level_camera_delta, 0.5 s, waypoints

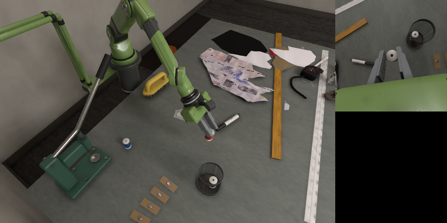R 112 635 431, 48 80 -35, -56 -3 -83, 26. Camera 793, -5 76 64, 100 7 0

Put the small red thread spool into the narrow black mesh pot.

R485504375506544507490
